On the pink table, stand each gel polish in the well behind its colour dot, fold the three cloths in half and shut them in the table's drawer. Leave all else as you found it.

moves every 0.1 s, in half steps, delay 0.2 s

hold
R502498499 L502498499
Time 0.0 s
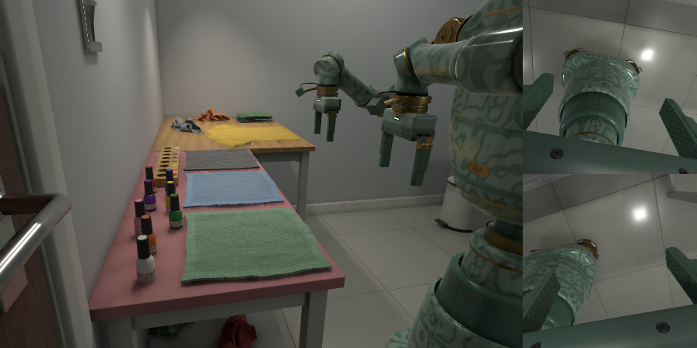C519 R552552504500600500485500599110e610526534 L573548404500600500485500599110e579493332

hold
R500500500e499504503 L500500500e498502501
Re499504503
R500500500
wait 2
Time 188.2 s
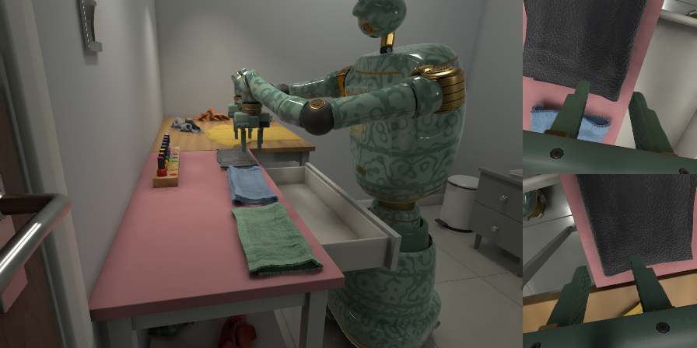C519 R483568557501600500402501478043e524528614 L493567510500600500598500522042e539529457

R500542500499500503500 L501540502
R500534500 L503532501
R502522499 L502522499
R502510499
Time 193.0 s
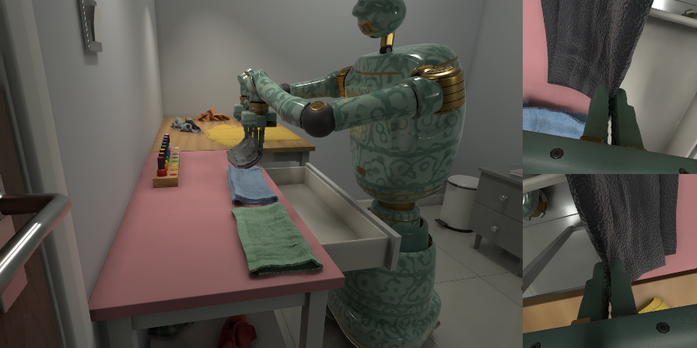C519 R490563558499600500402499478005e527524619 L500562512500600500598500521005e538527453

R531454507 L528454506502500499508
R531454503 L529454503
R531456496e499476503 L531456496
R529468480 L529468480
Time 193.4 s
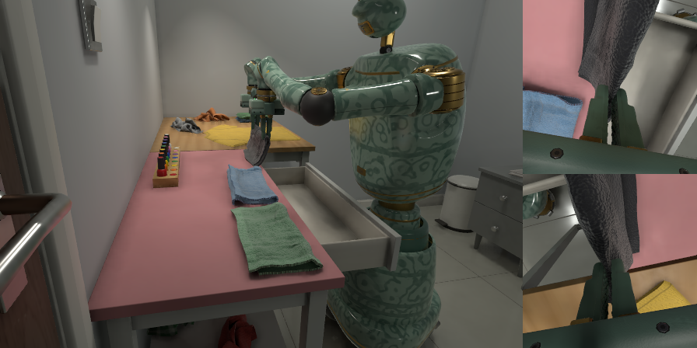C519 R495554559500600500402500479006e528519622 L506553513500600500598500521006e537520451

R522482463 L522482463
R517494450 L517494450e508500454
R513500447 L513500447e511508452
R513504447 L513504447e512506450
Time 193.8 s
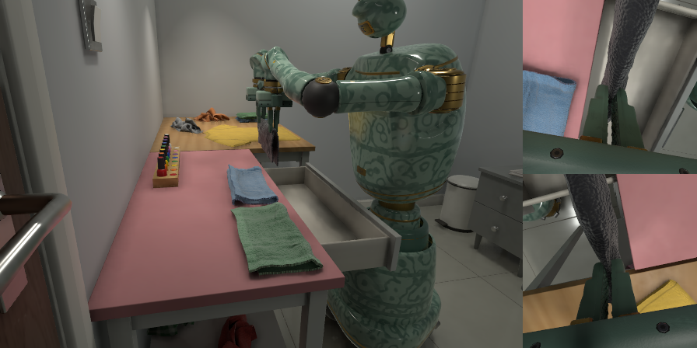C519 R501549552500600500402500478006e524514618 L511547506500600501598500521006e537515442

R513502445 L513504447e512504450
R513502445 L511504446e515504451
R511502446 L511502446e517494450
R513502447 L513502447e521488449
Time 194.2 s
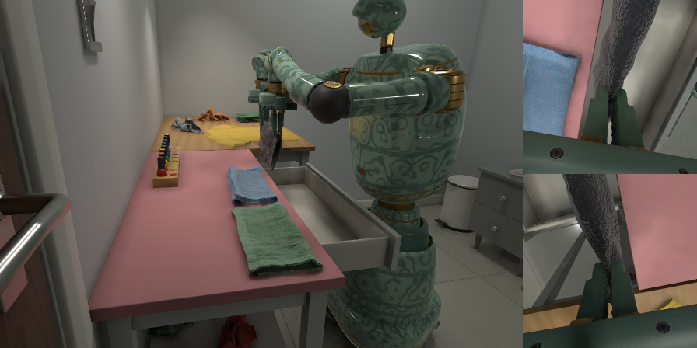C519 R503549541500600500402500479006e519514609 L514548495500600501598500521006e540516431

R513504447 L513504447
R512508448 L512506448
R509516453 L509514453
R506530467 L506530467
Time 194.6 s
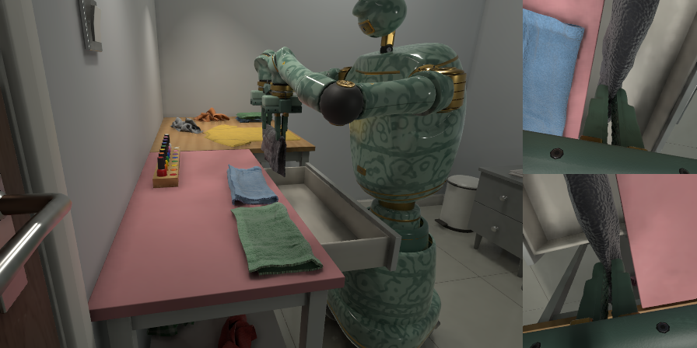C519 R506551529500600500402500479006e515514599 L516550483500600501598500521006e545515420

R502544482 L503546481
R500552494e503548492 L500552494e510550498
R497550499e507550497 L497550499e508550503
R498540501 L498540501e506538504
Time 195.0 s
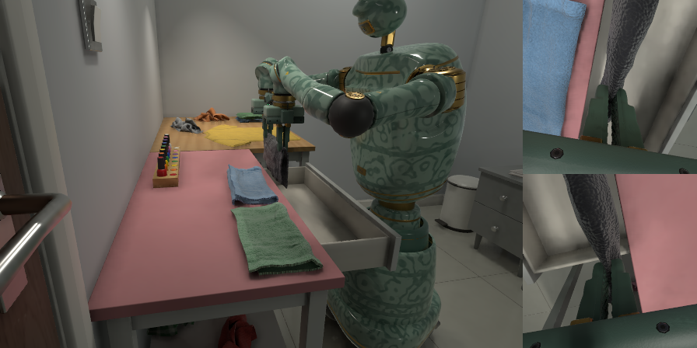C519 R506559524500600500402500479006e514521595 L517558478500600500598500521006e548523416

R500526500 L500528500e505524502
R502512499 L502514499e503512501
R502504499 Le501504502
hold
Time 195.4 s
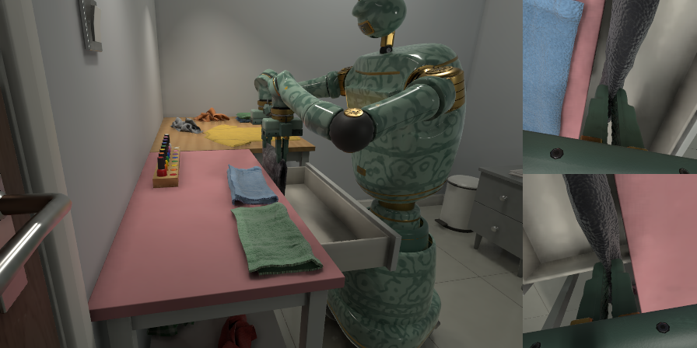C519 R506566524500600500402500478006e515526595 L516565478500600500598500521006e549529416

hold
hold
hold
hold
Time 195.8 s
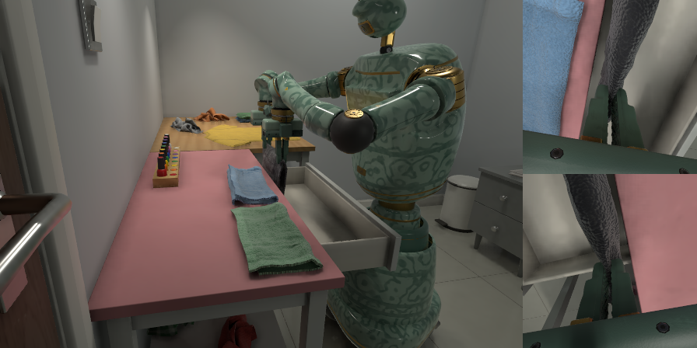C519 R506566524500600500402500478006e515527595 L516565478500600500598500521006e550529416

R501498502
hold
hold
hold
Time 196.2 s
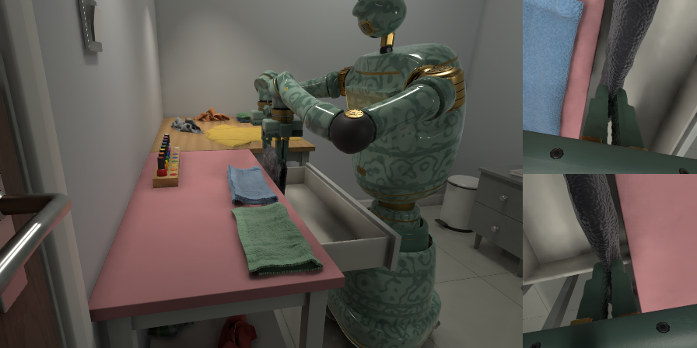C519 R506566524500600500402500478006e515527595 L516565478500600500598500521006e550529416

hold
hold
hold
R503508501 L503508501
R504518500 L505518502
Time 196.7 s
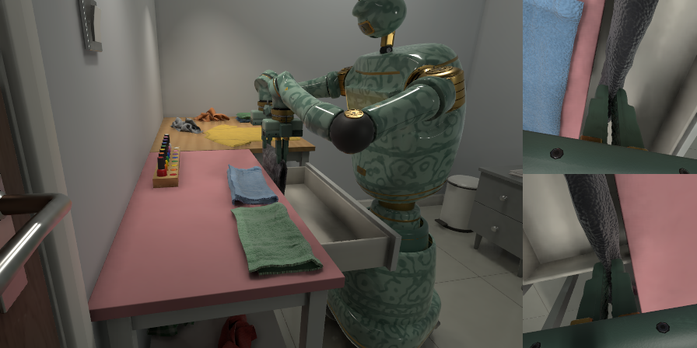C519 R506566524500600500402500478006e515527595 L516565478500600500598500521006e550529416

R509528501 L510528503
R514534503 L512532504
R519532505 L519532503
R524530506 L524530506
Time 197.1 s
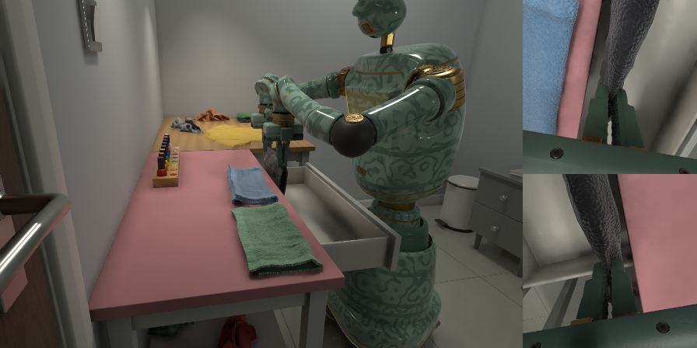C519 R507571524500600500402500478006e517531596 L518570478500600500598500521006e551534417

R526528505 L528528506
R526528507 L528528506e513528501
R526528507 L526528507
R528528506 L526528507
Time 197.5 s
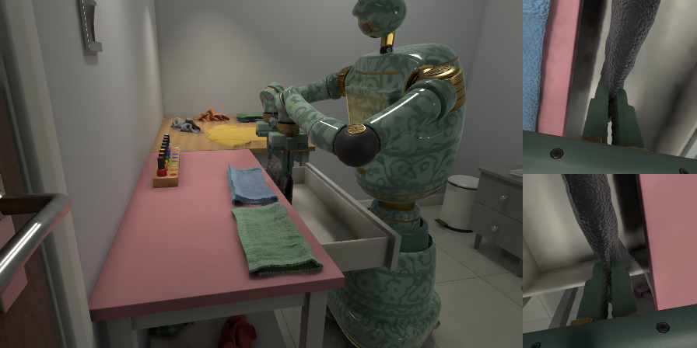C519 R512578526500600500402500478006e519536598 L522576479500600500598500521006e554539416

R526530507 L527528504
R526530507 L527530504
R526528507 L526530507
R526528507e517528504 L526528507
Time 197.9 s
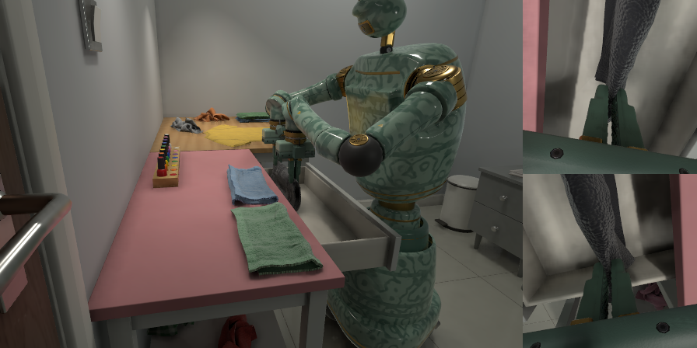C519 R518584527500600500402500478006e522540599 L528583481500600500598500522006e557544416

R526530507 L528528506
R527528504 L528528506
R526528505 L526528507
R526528507 L526528507e519528505
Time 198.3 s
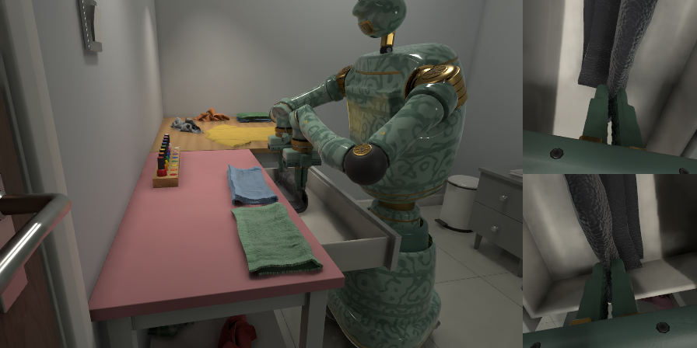C519 R523591528500600499402500478006e525546601 L534590482500600500598500522006e560549416

R526530507 L528530506e521530505
R526528505 L526528507e519526503
R521522505 L521522505e514518503
R517514504 L514514503e512512502
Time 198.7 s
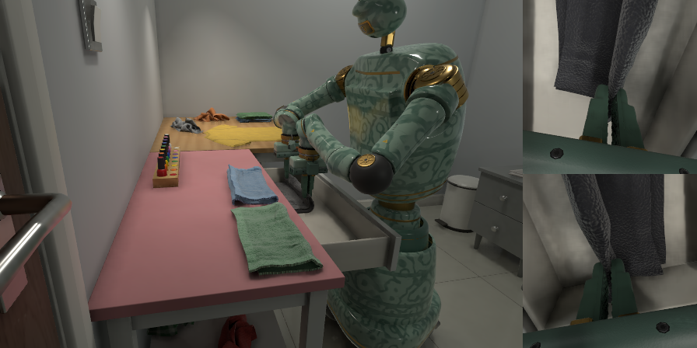C519 R529597529500600499402500478006e529551602 L539596483500600500598500522006e564555416

R508506503 L507506502
R503502501502500499500
hold
hold
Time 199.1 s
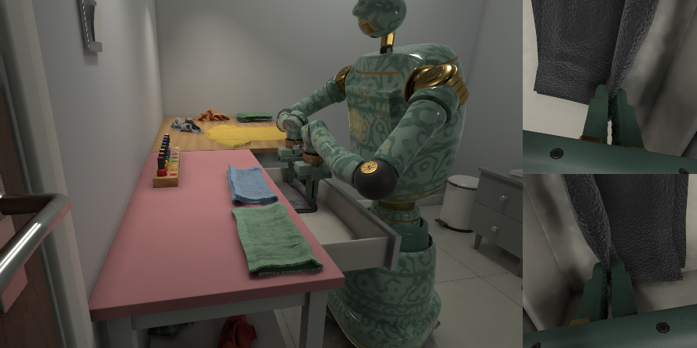C519 R531600530500600499402500478006e530552603 L542599484500600500598500522006e566557417

hold
R505498502500500500513 L507500502500500500513
R510498503500500500523 L512500502500500500523
R514496503 L514496503
